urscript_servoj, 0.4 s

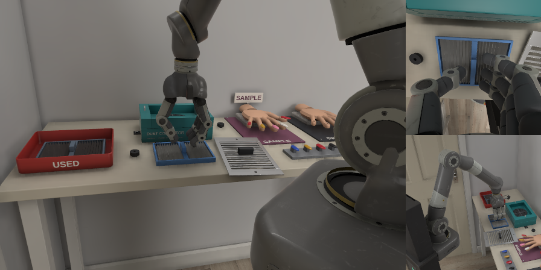R joints 0 20 -13 117 -8 49 96, 528 -96 60, 3 -2 -100, -57 -82 0, 27, tips 0 -26 176, 30 24 178, 0 24 178, -30 23 178. Torso joints 634. Base. Camera 31 415 347, 60 -71 -37, -75 -66 6
servoj([-0.0023, 0.3454, -0.2240, 2.0335, -0.1369, 0.8597, 1.6777])
rq_move(210)
set_thumb([0.000, -0.026, 0.176])
set_index([0.030, 0.024, 0.178])
set_middle([0.000, 0.024, 0.178])
set_ring([-0.030, 0.023, 0.178])
set_torso([0.634])
set_base([0.000, 0.000, 0.0000])

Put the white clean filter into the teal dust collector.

servoj([0.0202, 0.4016, -0.2125, 2.0115, -0.1040, 0.8630, 1.6421])
set_index([0.030, 0.023, 0.178])
set_base([0.000, 0.000, -0.0001])
